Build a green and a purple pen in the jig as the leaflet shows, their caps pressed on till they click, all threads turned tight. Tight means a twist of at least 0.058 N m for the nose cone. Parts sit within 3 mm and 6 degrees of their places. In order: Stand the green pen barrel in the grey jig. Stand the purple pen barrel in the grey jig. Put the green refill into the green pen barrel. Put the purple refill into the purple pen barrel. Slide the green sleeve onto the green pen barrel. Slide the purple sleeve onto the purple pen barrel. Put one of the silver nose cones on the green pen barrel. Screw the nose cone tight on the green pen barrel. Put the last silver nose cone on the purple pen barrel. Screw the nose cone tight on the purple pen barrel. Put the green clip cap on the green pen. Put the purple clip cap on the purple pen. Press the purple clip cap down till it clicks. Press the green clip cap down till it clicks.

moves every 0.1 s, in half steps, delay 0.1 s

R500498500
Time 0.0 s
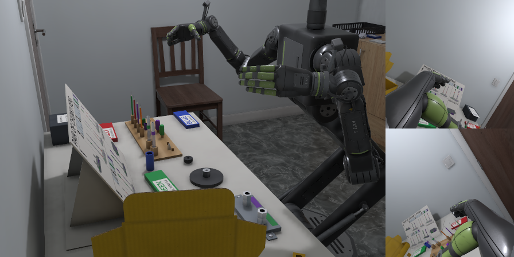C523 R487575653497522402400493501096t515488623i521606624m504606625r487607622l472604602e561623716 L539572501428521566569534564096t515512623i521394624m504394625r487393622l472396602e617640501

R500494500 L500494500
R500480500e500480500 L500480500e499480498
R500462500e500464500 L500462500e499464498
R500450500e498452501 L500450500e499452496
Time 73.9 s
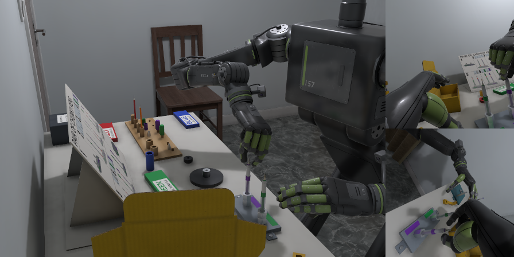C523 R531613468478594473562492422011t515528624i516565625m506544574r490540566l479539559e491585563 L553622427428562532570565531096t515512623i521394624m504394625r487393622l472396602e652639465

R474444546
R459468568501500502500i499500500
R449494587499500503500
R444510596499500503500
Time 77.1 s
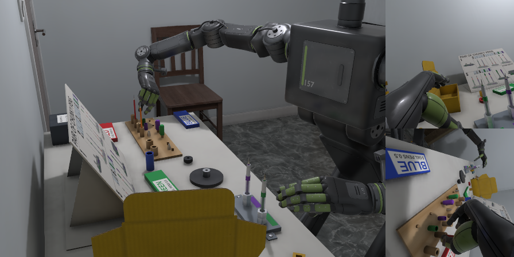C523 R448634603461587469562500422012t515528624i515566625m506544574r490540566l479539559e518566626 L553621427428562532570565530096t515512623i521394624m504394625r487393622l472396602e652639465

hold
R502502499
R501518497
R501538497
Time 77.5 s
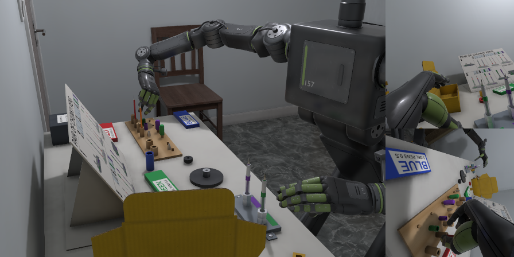C523 R449635603461587469562500422012t515528624i515566625m506544574r490540566l479539559e518567626 L553621427428562532570565530096t515512623i521394624m504394625r487393622l472396602e652639465

R500540496
R501532497503500501500
R501516497
hold
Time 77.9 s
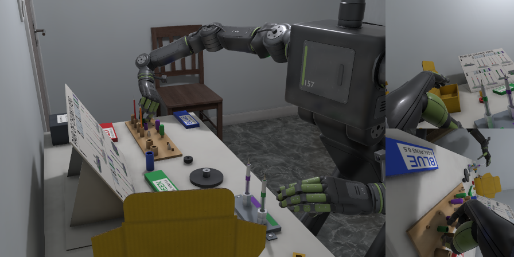C523 R449643603461587470562501422012t515528624i515566625m506544574r490540566l479539559e516569624 L553621427428562532570565530096t515512623i521394624m504394625r487393622l472396602e652639465

hold
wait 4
R500496496
hold
hold
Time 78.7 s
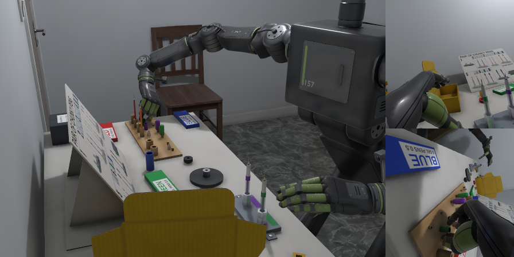C523 R449643602461587470562501422012t515528624i515566625m506544574r490540566l479539559e516569624 L553621427428562532570565530096t515512623i521394624m504394625r487393622l472396602e652639465

hold
Rt500505500i500496500
hold
Ri500496500
Rt500504500i501496500
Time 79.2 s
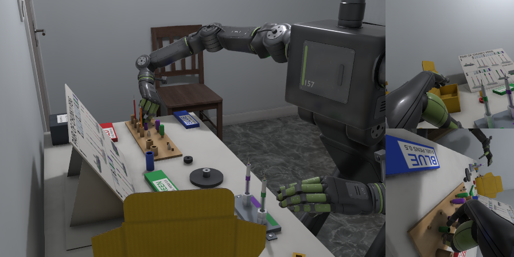C523 R449643602461587470562501422006t515532624i515562625m506544574r490540566l479539559e516569624 L553621427428562532570565530096t515512623i521394624m504394625r487393622l472396602e652639465

Rt500504500i501496500
Rt500504500i501496500
Rt500502499i500498499
Rt500505498i500495498m500500498r500500498l500500498
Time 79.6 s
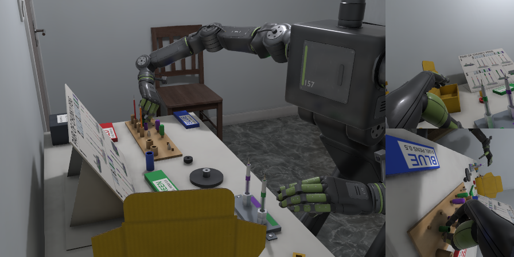C523 R449643602461587470562501422003t515534625i516560626m506544574r490540566l479539559e516569624 L553621427428562532570565530096t515512623i521394624m504394625r487393622l472396602e652639465

Rm500500497r500500497
Rt501506499i501495499r500500497l501500497
Ri501495499m500500497r500500497
Rm500500497r500500497l501501498
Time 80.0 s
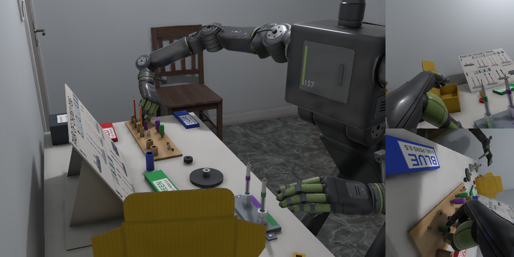C523 R449643602461587470562501422002t515535624i516559625m506544571r490540563l479539556e516569624 L553621427428562532570565530096t515512623i521394624m504394625r487393622l472396602e652639465

Rm500500497l500501498
Rl501499500
Rl501500501
Rl501500501
Rl501500501
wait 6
R502472495
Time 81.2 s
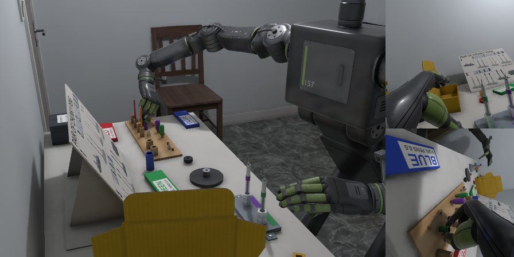C523 R449643602461587470562501422002t515535625i516559625m506544568r490540561l480539556e516569624 L553621427428562532570565530096t515512623i521394624m504394625r487393622l472396602e652639465

R508444486
R522426466
R536426442
R547444421497500499500
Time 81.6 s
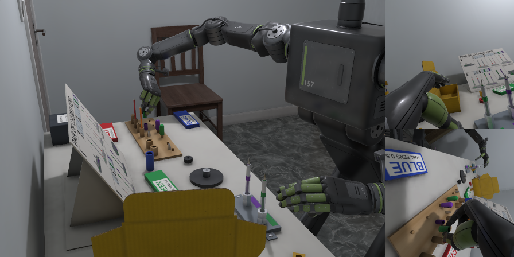C523 R453630595460587470562501422002t515535625i516559625m506544568r490540561l480539556e523561630 L553621427428562532570565530096t515512623i521394624m504394625r487393622l472396602e652639464

R553464406
R557476400
R559478399
R559478399e516496509
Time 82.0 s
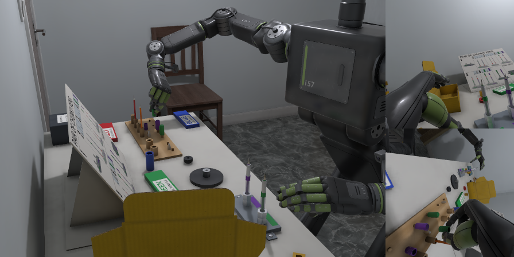C523 R464624575461587469562500422002t515535625i516559625m506544568r490540561l480539556e530555633 L553621427428562532570565530096t515512623i521394624m504394625r487393622l472396602e652639464

R557478400e508498504
R557476400497498499500e500498500
R559480401
R557476400497500499500
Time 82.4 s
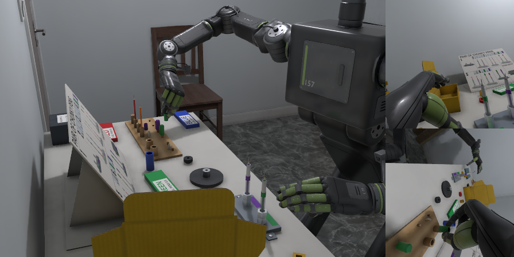C523 R476619554461587469562500422002t515535625i516559625m506544568r490540561l480539556e530555633 L553621427428562532570565530096t515512623i521394624m504394625r487393622l472396602e652639465

R559478399
R558478402
R559478399
R559478399497500499500
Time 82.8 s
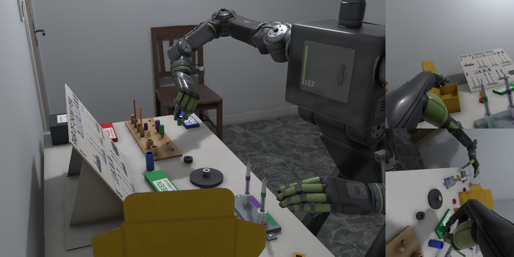C523 R489615533461587468562499422002t515535625i516559625m506544568r490540561l480539556e524559630 L553621427428562532570565530096t515512623i521394624m504394625r487393622l472396602e652639465

R557478400
R557478400499500496500
R557478400
R558478402
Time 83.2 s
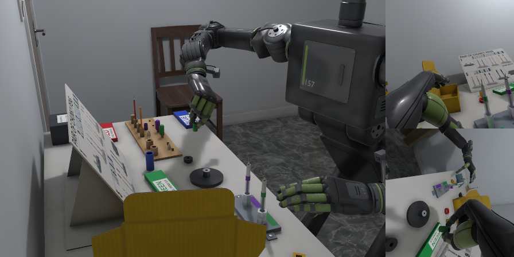C523 R501610512463587467563497422002t515535625i516559625m506544568r490540561l480539556e510571618 L553621427428562532570565530096t515512623i521394624m504394625r487393622l472396602e652639465

R558478402e429548400
R558478402e433540388
R558478402497500499500e443536376
R559478401e452528371
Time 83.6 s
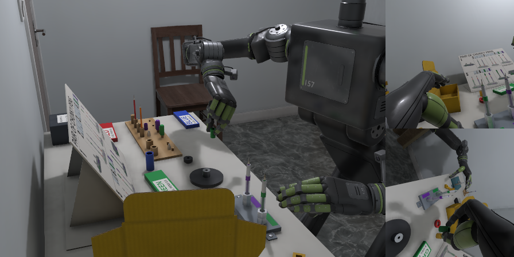C523 R513606490463587467563496422002t515535625i516559625m506544568r490540561l480539556e496580594 L553621427428562532570565530096t515512623i521394624m504394625r487393622l472396602e652639465

R560480403
R560478403
R558478402
R558478404
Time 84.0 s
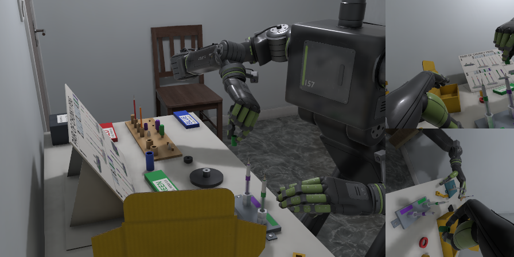C523 R526602469464587467563496422002t515535625i516559625m506544568r490540561l480539556e490583564 L553622427428562532570565531096t515512623i521394624m504394625r487393622l472396602e652639465

R559480406
R552490417497500499500
R543506431
R527526458
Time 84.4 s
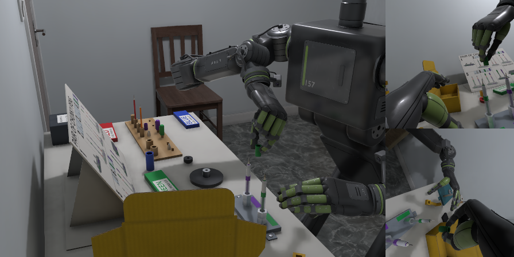C523 R537600451464587467562496422002t515535625i516559625m506544568r490540561l480539556e494583541 L553622427428562532570565531096t515512623i521394624m504394625r487393622l472396602e652639465

R513538482
R503526497
hold
R501498504
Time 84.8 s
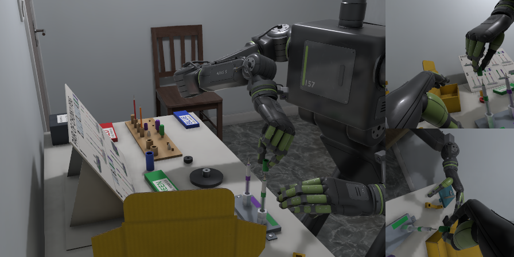C523 R538606448464587466562495422002t515535625i516559625m506544568r490540561l480539556e495586539 L553622427428562532570565531096t515512623i521394624m504394625r487393622l472396602e652639465

hold
hold
hold
R500498504
R500498506
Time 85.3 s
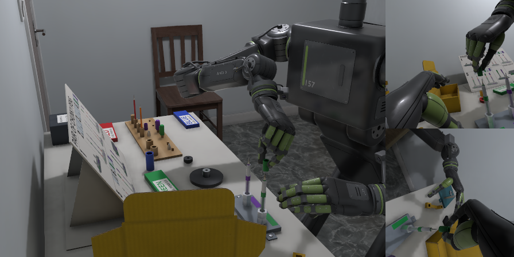C523 R538606448464587466563495422002t515535625i516559625m506544568r490540561l480539556e495586539 L553622427428562532570565531096t515512623i521394624m504394625r487393622l472396602e652639465

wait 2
R499498503
hold
R501502502501500502500
R500506500506500504500
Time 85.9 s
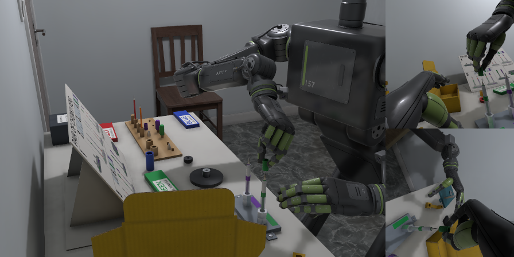C523 R538606449464587466563496422002t515535625i516559625m506544568r490540561l480539556e495586540 L553622427428562532570565531096t515512623i521394624m504394625r487393622l472396602e652639465

R500510500508500505500
R501512502
R501518504
R501528504
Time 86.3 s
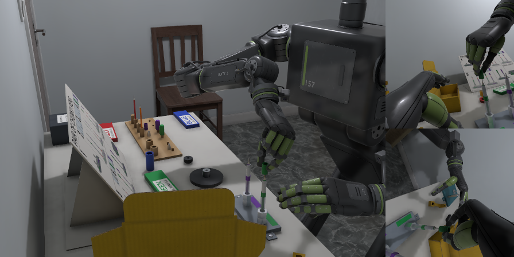C523 R538609448462587470563500422002t515535625i516559625m506544568r490540561l480539556e496586538 L553622427428562532570565531096t515512623i521394624m504394625r487393622l472396602e652639465

R501536502
R501544502
R501544502
R501532502
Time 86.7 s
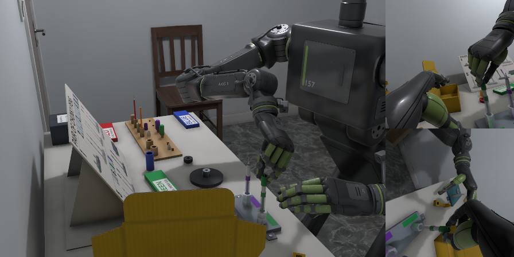C523 R538618448462587469563500422002t515535625i516559625m506544568r490540561l480539556e497592540 L553622427428562532570565531096t515512623i521394624m504394625r487393622l472396602e652639465

R501518502
hold
R500500504
hold
